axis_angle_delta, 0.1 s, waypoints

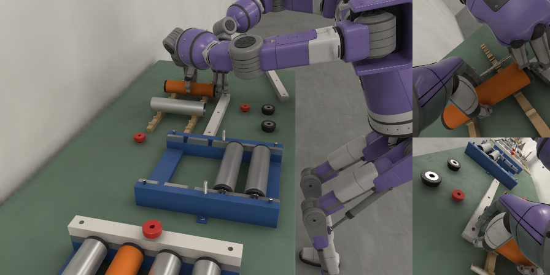R 487 -57 845, 0 0 -100, -4 100 0, 18, tips 15 30 124, 24 63 125, 6 63 125, -10 40 65. L 609 -44 846, 1 0 -100, 3 100 0, 42, tips 15 -17 125, 21 -74 125, 4 -74 125, -13 -74 121. Base. Camera 303 1131 1345, 18 -84 -51, -98 -21 1

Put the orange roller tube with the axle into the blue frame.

right position: -0.3 0.0 0.1; gripper: 1.8; thumb: 0.0 -0.1 0.0; index: 0.0 0.0 0.0; middle: 0.1 -0.1 0.0; ring: 0.0 0.0 0.0
left position: 0.0 0.0 0.0; rotation: -0.57 -0.49 -0.66 0.1; gripper: 2.7; thumb: 0.0 -2.4 -0.5; index: 0.0 1.3 -0.3; middle: 0.0 0.7 -0.2; ring: 0.0 0.3 -0.1
base: 0.0 0.0 0.0
